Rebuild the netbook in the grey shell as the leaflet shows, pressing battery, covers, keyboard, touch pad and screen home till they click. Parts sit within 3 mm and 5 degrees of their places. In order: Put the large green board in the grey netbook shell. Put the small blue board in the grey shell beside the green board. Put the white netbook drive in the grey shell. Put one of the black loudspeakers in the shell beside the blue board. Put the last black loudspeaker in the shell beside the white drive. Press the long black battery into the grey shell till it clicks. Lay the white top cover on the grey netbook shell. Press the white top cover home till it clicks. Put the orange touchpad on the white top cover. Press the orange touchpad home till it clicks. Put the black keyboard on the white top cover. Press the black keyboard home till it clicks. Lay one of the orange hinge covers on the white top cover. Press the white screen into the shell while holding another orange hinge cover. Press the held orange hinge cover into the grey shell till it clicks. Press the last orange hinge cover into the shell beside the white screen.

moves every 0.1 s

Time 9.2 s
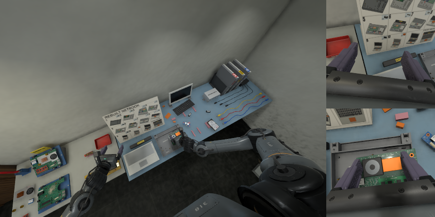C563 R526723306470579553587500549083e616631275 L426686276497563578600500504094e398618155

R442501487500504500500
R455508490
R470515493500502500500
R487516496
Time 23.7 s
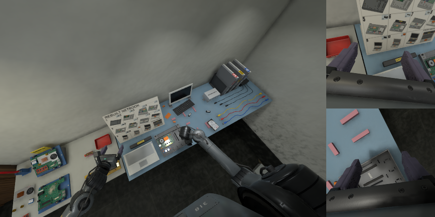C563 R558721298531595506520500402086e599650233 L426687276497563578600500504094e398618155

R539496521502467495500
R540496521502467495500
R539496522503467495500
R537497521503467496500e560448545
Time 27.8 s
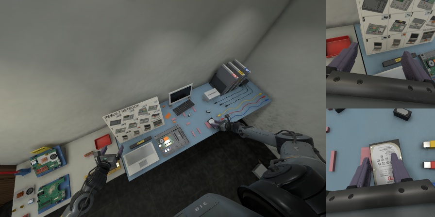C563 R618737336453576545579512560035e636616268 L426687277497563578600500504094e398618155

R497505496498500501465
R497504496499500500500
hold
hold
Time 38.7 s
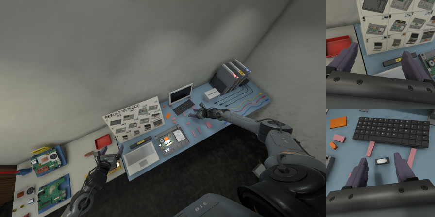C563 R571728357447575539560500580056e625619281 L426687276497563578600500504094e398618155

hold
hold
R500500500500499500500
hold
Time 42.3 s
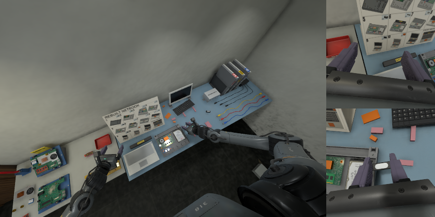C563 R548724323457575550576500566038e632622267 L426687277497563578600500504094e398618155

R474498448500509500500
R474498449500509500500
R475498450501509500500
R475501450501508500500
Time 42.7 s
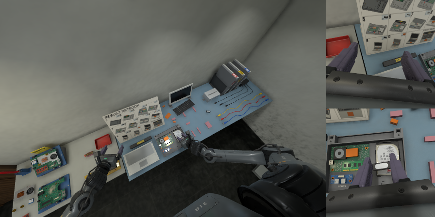C563 R537723300464575555584500554038e628631255 L426687277497563578600500504094e398618155

R477506454500508500500
R484512468500506500500
R491516482500503500500
R496515493
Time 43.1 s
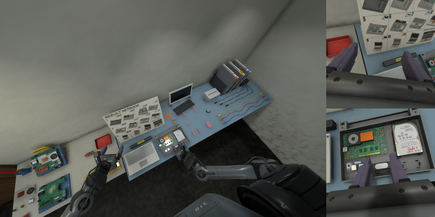C563 R529728285469575558588500547038e619640244 L425687276497563578600500504094e398618155

R499512498
R500508500500500500500
R500505501
R500503501
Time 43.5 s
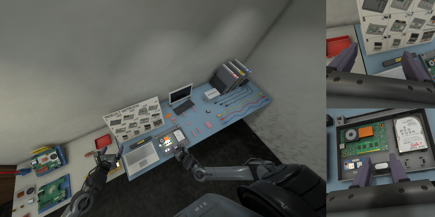C563 R529732284469575558589500546038e617642243 L426687276497563578600500504094e398618155

hold
hold
R500500500
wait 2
R500503499
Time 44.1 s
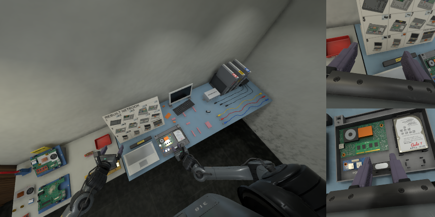C563 R529732284469575558589500546038e617642243 L426687276497563578600500504094e398618155

R501505499
R500507500
R500509500
R500509500
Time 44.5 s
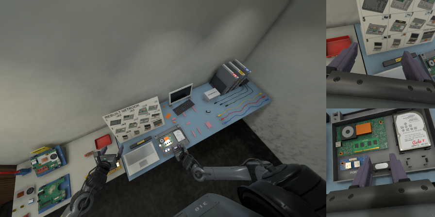C563 R529736284469575559589500546038e615643243 L425687276497563578600500504094e398618155

R500508500
hold
R500501500
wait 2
R500501500500500500510
R500501500500500500504
hold
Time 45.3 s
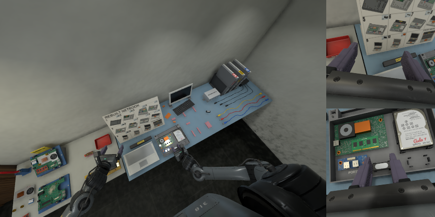C563 R529737284469575559589500546038e614643242 L426687276497563578600500504094e398618155

hold
hold
R500500500
hold
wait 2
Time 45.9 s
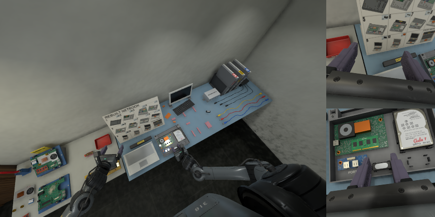C563 R529737284469575559589500546042e614643242 L426687276497563578600500504094e398618155

R500497500
R500494500
R500489500
R501484501500500500514
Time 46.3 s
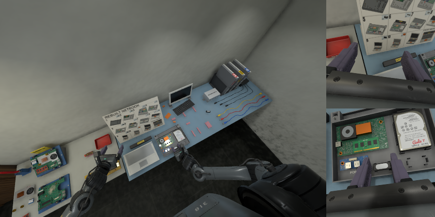C563 R529734284469575559589500546042e615642243 L425687276497563578600500504094e398618155

R507477506500502500500
R515471514500503500500
R528476526500505500500
R539484537500508500500
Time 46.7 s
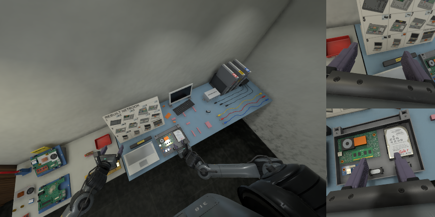C563 R536724291472575560591500542056e624636247 L425687276497563578600500504094e398618155

R543491541500509500500
R544495542500508500500
R545496542500508500500
R545496543500509500500
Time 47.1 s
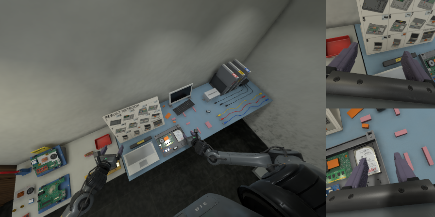C563 R556721309480575563595500530056e634626255 L426687276497563578600500504094e398618155

R545496542500509500500
R544496542500509500500
R545496542499509499500
R544496542499509500500
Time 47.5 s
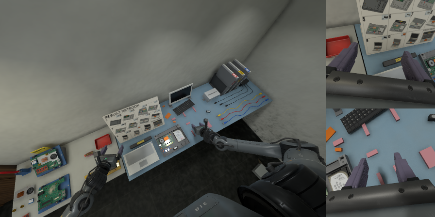C563 R576719328489576565599500516056e639616261 L426687276497563578600500504094e398618155

R545496542500509500500
R545496541500508500500
R544496541500508500500
R544497541500509500500e499497506
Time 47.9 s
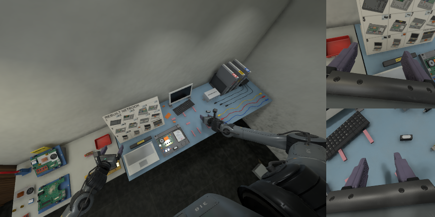C563 R596717347498576565600500503056e641610266 L426687276497563578600500504094e398618155

R543500540499509500500e496502505
R541505537499508499500
R530512528500506499500
R517520516500504500500
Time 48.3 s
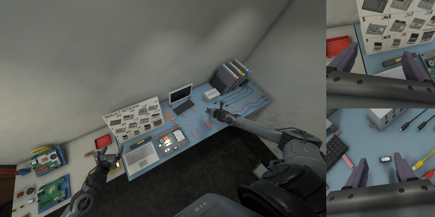C563 R613719363506576565600500491056e637614269 L426687277497563578600500504094e398618155

R507522505
R502517501
R500510500
R500506500
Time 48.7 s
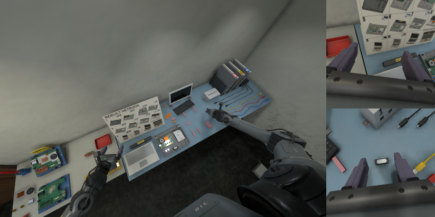C563 R615727365507576565599500490056e632620270 L426687276497563578600500504094e398618155

R500504500
hold
hold
R500500500
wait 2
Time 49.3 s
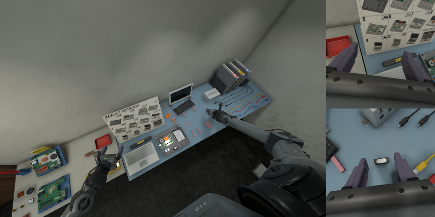C563 R615728365507576565599500490056e631621270 L426687276497563578600500504094e398618155

R500509506
R500518512
R498519511
R499516507
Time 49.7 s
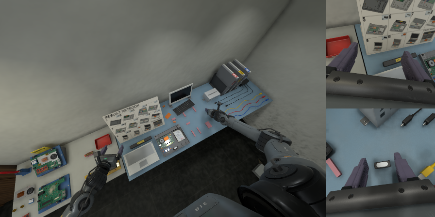C563 R615734369506576565599500490056e624626272 L425687277497563578600500504094e398618155

R501512503
R501510501
R500506500
hold
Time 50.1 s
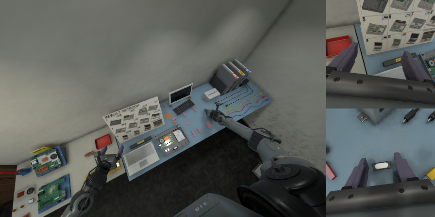C563 R615739369507576565599500490056e619630274 L425687276497563578600500504094e398618155

hold
R500500500499500500460
R500500500499500500460
R500500500500500500460
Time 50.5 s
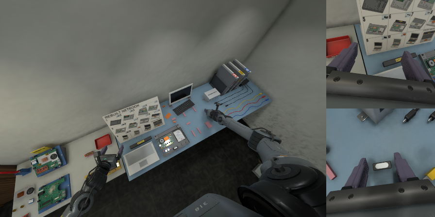C563 R615738370507576564599500490054e619629274 L426687276497563578600500504094e398618155

R500500500
R500500500500500500460
R500500500500500500490
R500500500500500500490
R500500500500500500490
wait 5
R500497500
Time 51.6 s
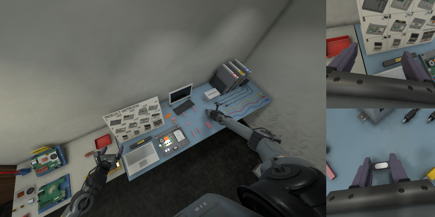C563 R615739369507576564599500490038e619629274 L426687276497563578600500504094e398618155

R500494500
R501490500
R500485499
R495479493500498500500
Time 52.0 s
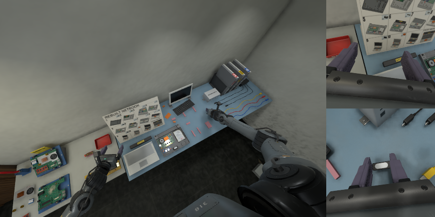C563 R615734369507576564599500490038e624626273 L426687276497563578600500504094e398618155

R487474485500496500500
R475478472500494500500
R464487461500491500500
R459495455500490500500
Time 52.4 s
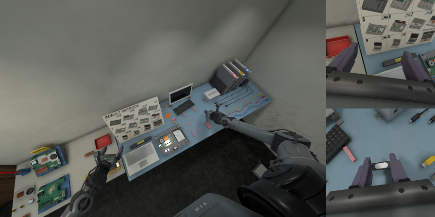C563 R604725358501576564600500499038e635617268 L426687276497563578600500504094e398618155

R459497455500490501500
R459498455500490501500
R459498456500490500500
R459499455500490500500e502505487
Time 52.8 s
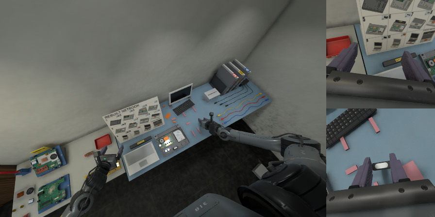C563 R586723337491577564599500514038e639615264 L426687276497563578600500504094e398618155

R459499455500490500500
R460498455500490500500
R459497456500490500500
R460498455500490500500
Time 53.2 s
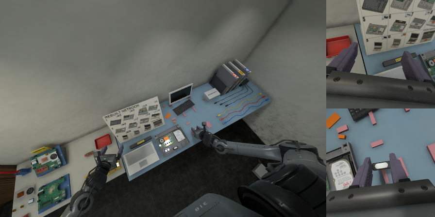C563 R568722317481577561596500529038e638619258 L426687277497563578600500504094e398618155

R460499455500490501500
R461502457500490501500
R464506461500491500500
R474513472501493500500
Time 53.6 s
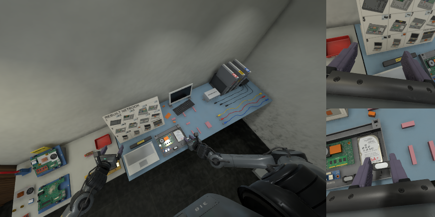C563 R551723298472577558590500543038e634627252 L426687276497563578600500504094e398618155

R485519484
R494517494500498500500
R499513498
R501509500
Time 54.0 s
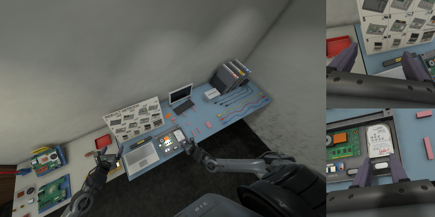C563 R547730293470576557588500547038e629632249 L426686277497563578600500504094e398618155

R501505500
R500502500
R500501500
R500501500
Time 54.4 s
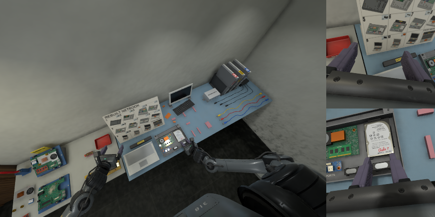C563 R547732293470576557588500547038e628632249 L426687276497563578600500504094e398618155

hold
hold
R501502500500501500500
R501505501
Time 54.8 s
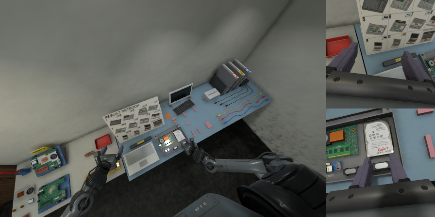C563 R547733293470576557589500546038e628633249 L426687276497563578600500504094e398618155

R500508500
R500509500
R500509500
R500507500
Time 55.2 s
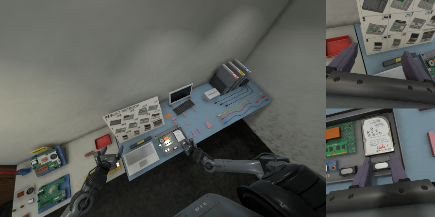C563 R547737293470576557589500546038e626634248 L426687276497563578600500504094e398618155

R500504500
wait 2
R500500500500500500510
R500500500500500500504
hold
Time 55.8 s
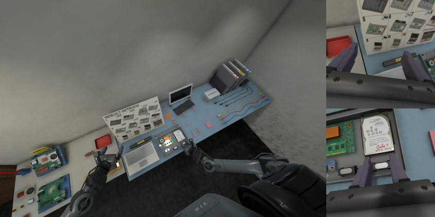C563 R547737293470576557589500546038e626635248 L426687276497563578600500504094e398618155

hold
hold
hold
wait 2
R500497500
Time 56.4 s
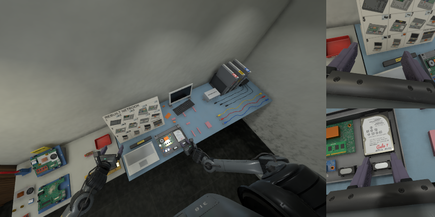C563 R547737293470576557589500546042e626635248 L426687276497563578600500504094e398618155

R500494500
R500489501
R498485501500499500500
R490478501500495500500
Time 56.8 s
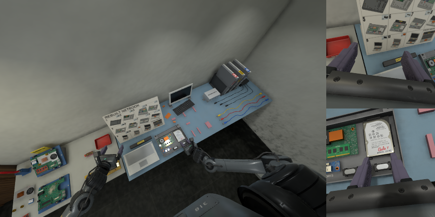C563 R547733293470576557588500547042e628633249 L426687276497563578600500504094e398618155

R479474501500489500500
R461478502500481500500
R446484502500474500500
R439488502500471501500
